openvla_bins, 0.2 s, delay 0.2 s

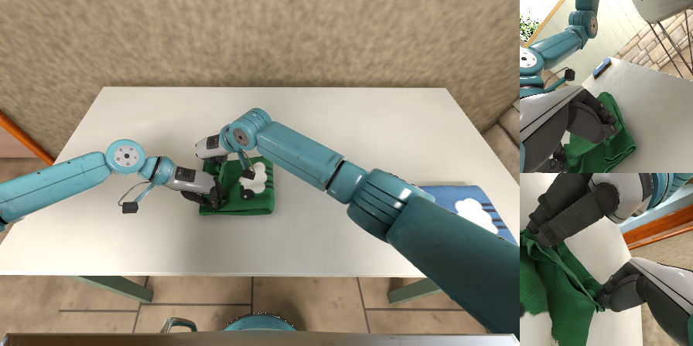R -123 -37 667, 0 24 97, -100 -9 2, 0, tips 14 38 125, 21 49 125, 4 49 126. L -115 75 590, 25 56 79, -97 17 19, 0, tips 15 -35 124, 22 -49 125, 5 -47 125. Base. Head 0 54. Camera 1363, 0 -58 -81

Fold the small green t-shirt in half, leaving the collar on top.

126 129 129 129 127 130 37 126 105 135 128 148 133 128 139 131 126 128 128 128 128 128 38 126 148 134 129 110 131 128 114 130 128 128 128 128 128
